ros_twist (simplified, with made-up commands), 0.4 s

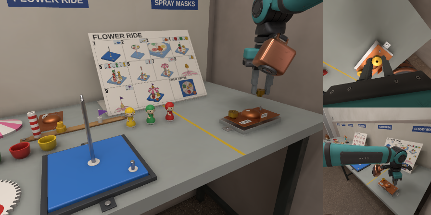R 744 -228 88, 0 0 -100, -56 -83 0, 26. Camera 347 283 263, 85 -39 -36, -43 -90 -3

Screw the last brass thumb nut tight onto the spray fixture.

twist: {linear: {x: 0.000, y: -0.009, z: -0.034}, angular: {x: 0.00, y: 0.00, z: 0.00}}
gripper: {position: 0.000}
